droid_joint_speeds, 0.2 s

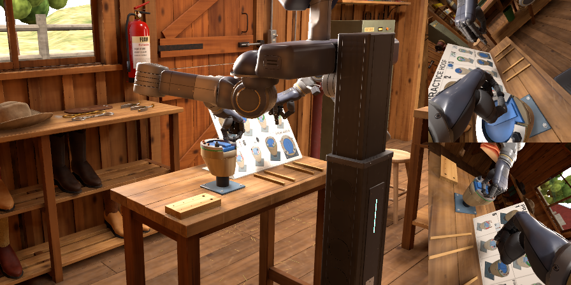R joints 89 46 -61 130 79 -90 -29, 369 -244 1018, 25 0 -97, 63 76 16, 0, tips 21 44 80, 17 48 125, 7 44 74, -10 40 66, -22 39 60. L joints 24 96 -100 95 114 -46 -31, 409 -45 968, 0 0 -100, 3 100 0, 3, tips 19 -33 106, 18 -59 108, 6 -44 67, -10 -41 60, -22 -40 54. Torso joints 576. Base. Camera -748 1137 1394, 71 -66 -25, -69 -73 -1

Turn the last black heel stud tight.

[0.05, -0.08, -0.07, 0.01, -0.06, 0.01, -0.06, 1.00, 0.000, 0.000, 0.000, 0.000, 0.000, 0.000, 0.000, 0.000, 0.000, 0.000, 0.000, 0.000, 0.000, 0.000, 0.000, -0.38, -0.50, 0.40, -0.87, 0.56, -1.32, -2.17, 1.00, 0.000, 0.000, 0.000, -0.001, 0.008, 0.000, 0.000, 0.000, 0.000, 0.000, 0.000, -0.006, 0.004, 0.000, -0.005, 0.019, 0.000, 0.000, 0.00]
